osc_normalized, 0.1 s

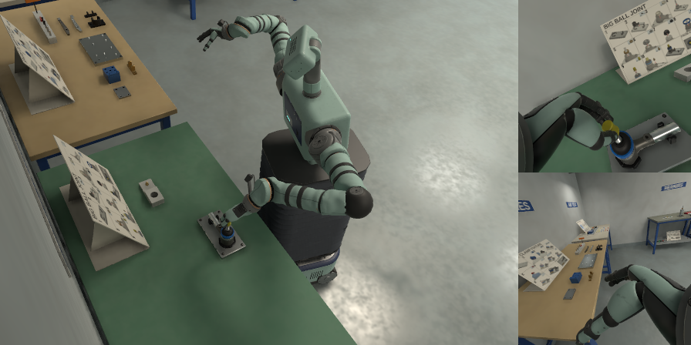R 358 -459 1148, 78 9 -62, 1 -99 -13, 81, tips 13 -10 103, 18 89 104, 3 90 105. L 448 320 962, 13 -31 -94, -92 -40 0, 13, tips 12 -26 104, 20 -51 105, 6 -52 106. Base. Camera 717 1206 2235, -25 -62 -74, -95 30 8

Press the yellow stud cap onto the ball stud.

[0.000, 0.000, 0.000, 0.000, 0.000, 0.000, -1.00, 0.000, 0.000, 0.000, 0.000, 0.000, 0.000, 0.000, 0.000, 0.000, 0.000, 0.002, -0.021, 0.040, -0.001, 0.014, 1.00, 0.000, 0.000, 0.000, 0.000, 0.000, 0.000, 0.000, 0.000, 0.000, 0.000, 0.000, 0.000]
